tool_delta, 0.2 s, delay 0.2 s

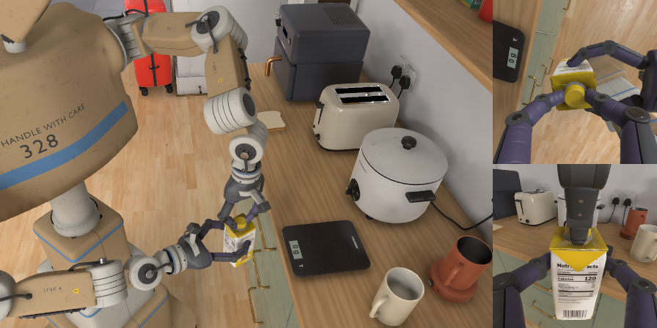R 18 777 580, 81 17 56, 57 0 -82, 47, tips 0 -30 145, 0 33 147. L 25 731 583, -2 100 -2, -84 -3 -54, 20, tips 0 18 145, 0 -18 146. Camera 971, 4 69 73, 100 -5 0

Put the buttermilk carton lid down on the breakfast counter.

R499500500500500500485t500530490i500451475 L501500499499500478485t500470483i500543472
